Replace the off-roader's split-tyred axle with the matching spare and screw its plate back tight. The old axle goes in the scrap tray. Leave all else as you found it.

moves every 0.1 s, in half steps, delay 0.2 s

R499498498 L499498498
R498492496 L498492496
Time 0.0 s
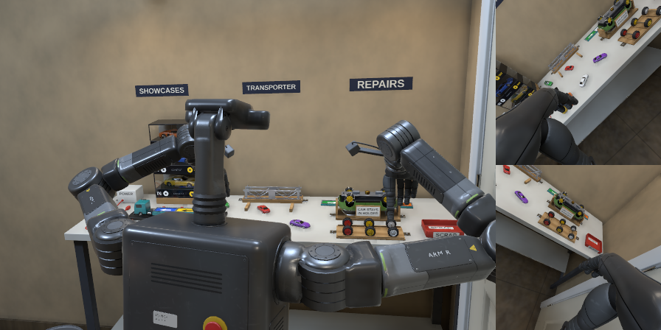C514 R585602526500600500538500592096t515488623i521606624m504606625r487607622l472604602e611594446 L472608577500600500462500407096t515512623i521394624m504394625r487393622l472396602e389589556

R498480496e498496505 L498480496e507500501
R496464495502500499500e495486509 L497464497502500499500e508492498
R496452495e493472508 L497452497e509482496
R496444495e492466510 L496446495e512474497
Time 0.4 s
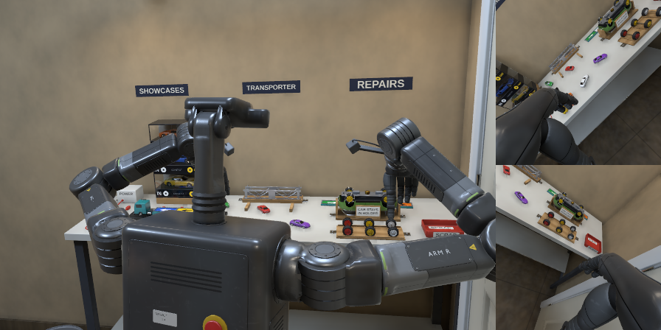C514 R585599526500600500538500592096t515488623i521606624m504606625r487607622l472604602e611593446 L472606577500600500462500408096t515512623i521394624m504394625r487393622l472396602e390589556

R499442498e492464512 L498444496e514470496
R500452500e493468508 L499452498e510470493
R500456500e492466502 L500456500e507468492
R497454499e493460499 L500454500e505464491
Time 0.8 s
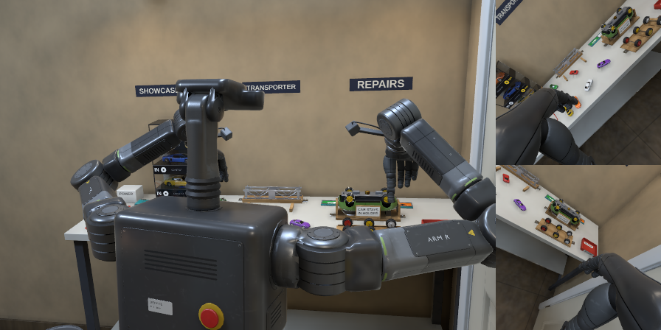C514 R585589525500600501538500592096t515488623i521606624m504606625r487607622l472604602e609587448 L472595577500600500462500407096t515512623i521394624m504394625r487393622l472396602e392584555

R497454499e493460499 L499454498e505464491
R497452499e492460502 L497454499e505464491
R498450501e493458503 L498452501e506462493
R500454500e493462503 L498454501e506466495
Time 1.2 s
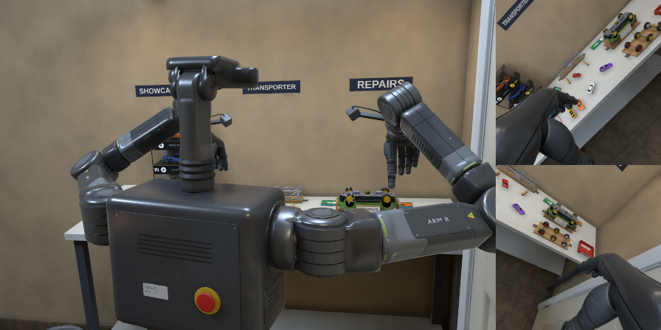C514 R585580525500600500538500592096t515488623i521606624m504606625r487607622l472604602e608580448 L472586577500600500462500407096t515512623i521394624m504394625r487393622l472396602e393577554

R500460500e495466503 L499460498e506470495
R499462498e495468503 L499460498e506472495
R497460499e494468505 L499460498e509472496
R497462499e494470505 L500462500e509474496
